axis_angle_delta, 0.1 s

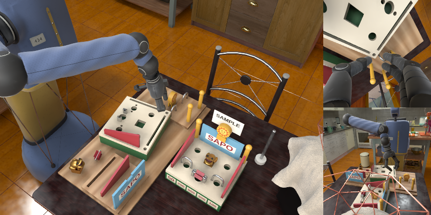R 760 46 154, 9 29 -95, -60 78 18, 27, tips 0 -26 177, 15 24 178, -15 24 178. Base. Camera 1229 -756 1139, -34 58 -74, 84 54 3

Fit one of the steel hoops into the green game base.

position: 1.4 3.8 -1.8; rotation: 0.39 0.07 0.92 5.7; gripper: 2.7; thumb: 0.0 0.0 0.0; index: 0.0 -0.1 0.0; middle: 0.0 0.0 0.0
base: 0.0 0.0 0.0
